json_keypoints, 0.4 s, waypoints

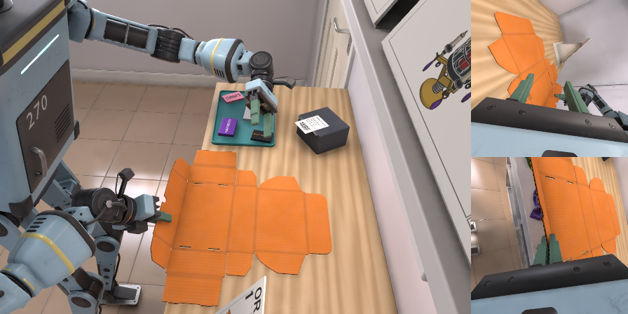R 378 -129 35, 52 46 -72, 81 2 59, 3. L 600 115 151, 6 -94 -34, -48 -33 81, 60. Base. Camera 613 -734 811, -7 74 -67, 99 10 0
{"right": {"points": [316.3, -185.0, 121.0, 369.0, -129.7, 27.7, 387.6, -129.3, 41.4]}, "left": {"points": [591.9, 227.8, 191.2, 580.2, 102.1, 183.1, 619.0, 128.2, 118.0]}, "base": [0.0, 0.0, 0.000]}

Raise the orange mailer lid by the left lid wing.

{"right": {"points": [359.0, -175.0, 139.4, 370.6, -122.5, 31.7, 390.3, -122.3, 35.8]}, "left": {"points": [592.7, 227.9, 190.8, 581.0, 102.2, 182.7, 619.8, 128.3, 117.6]}, "base": [-0.2, 0.2, 0.000]}
